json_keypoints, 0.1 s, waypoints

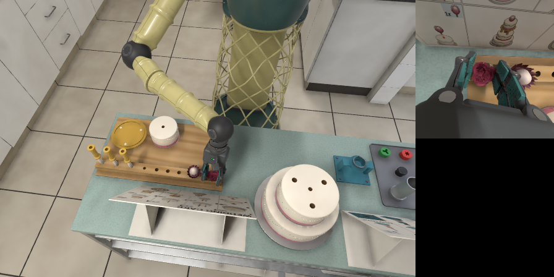R 770 -110 70, 29 -6 -95, -20 -98 0, 46. Camera 1182 -50 991, -53 -10 -84, -18 98 -1
{"arm": {"points": [734.5, -103.6, 184.4, 776.2, -78.2, 70.0, 763.4, -142.6, 69.9]}}

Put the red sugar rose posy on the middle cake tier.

{"arm": {"points": [736.7, -91.2, 271.8, 778.0, -67.8, 157.3, 765.9, -128.5, 157.2]}}
